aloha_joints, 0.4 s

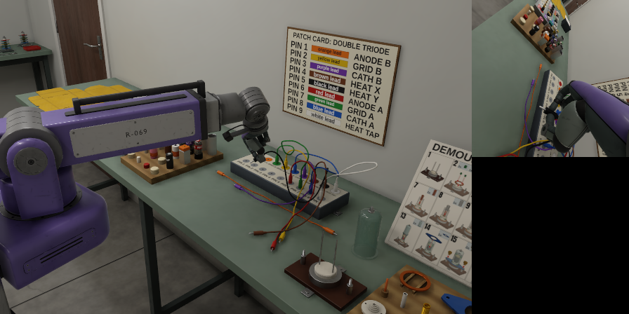R joints 26 92 17 30 -70 -95, 595 -176 175, 24 -28 -93, 56 82 -10, 0, tips 18 37 103, 20 59 104, 7 32 70, -8 28 64, -17 31 56. Torso joints 714. Base. Camera -299 -803 708, 70 56 -43, 63 -78 1
[0.456, 1.598, 0.017, 0.532, -1.227, -1.652, 0.00, 0.018, 0.037, 0.103, 0.020, 0.059, 0.104, 0.007, 0.032, 0.070, -0.008, 0.028, 0.064, -0.017, 0.031, 0.056, 0.714, 0.000, 0.000, 0.000]

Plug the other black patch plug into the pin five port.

[0.316, 1.579, 0.007, 0.371, -0.798, -1.528, 0.00, 0.020, 0.042, 0.100, 0.020, 0.054, 0.101, 0.007, 0.032, 0.071, -0.009, 0.028, 0.063, -0.017, 0.031, 0.057, 0.714, 0.000, 0.000, 0.000]
